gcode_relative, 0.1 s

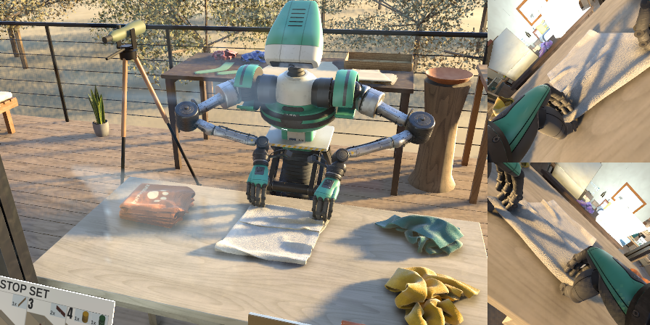R 430 -38 818, 16 3 -99, 98 14 16, 21, tips 15 28 124, 21 64 125, 4 64 125, -12 63 122, -27 66 109. L 462 183 818, 14 -3 -99, -96 23 -14, 20, tips 15 -28 125, 21 -63 126, 4 -64 125, -13 -61 122, -27 -65 109. Base. Camera 1860 401 1733, -84 -30 -45, -32 95 -4

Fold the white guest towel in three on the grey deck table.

T1 G91 G1 X0.9 Y0.6 Z-0.1 A0.0 B0.0 C0.0 S14.3
T1 M100 (thumb) 0.0 1.4 0.0
T1 M100 (index) 0.0 -1.2 0.0
T1 M100 (middle) 0.0 -1.3 0.1
T1 M100 (ring) 0.0 -1.7 0.0
T1 M100 (little) 0.0 -1.3 0.0
T2 G91 G1 X1.3 Y-0.1 Z-0.3 A0.0 B0.0 C0.0 S2.3
T2 M100 (thumb) 0.1 -1.3 0.1
T2 M100 (index) 0.0 1.1 0.3
T2 M100 (middle) 0.0 1.5 0.0
T2 M100 (ring) 0.0 2.0 0.0
T2 M100 (little) 0.0 1.7 0.0
